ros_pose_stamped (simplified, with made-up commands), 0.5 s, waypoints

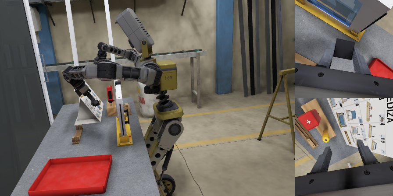R 364 -402 1064, 21 -13 -97, 96 -16 23, 59. L 390 145 1012, -47 -16 -87, -32 95 0, 40. Base. Camera 243 1518 1436, -11 -95 -31, -99 14 -8
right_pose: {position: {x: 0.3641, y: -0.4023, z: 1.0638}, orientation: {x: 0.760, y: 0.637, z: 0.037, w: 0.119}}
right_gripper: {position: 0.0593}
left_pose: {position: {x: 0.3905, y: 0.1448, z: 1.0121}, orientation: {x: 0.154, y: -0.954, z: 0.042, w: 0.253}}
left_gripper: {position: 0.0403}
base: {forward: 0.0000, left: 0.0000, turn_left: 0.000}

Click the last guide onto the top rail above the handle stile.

left_pose: {position: {x: 0.3545, y: 0.1550, z: 1.0495}, orientation: {x: 0.430, y: -0.864, z: 0.118, w: 0.233}}
left_gripper: {position: 0.0303}
base: {forward: -0.0002, left: 0.0000, turn_left: 0.000}
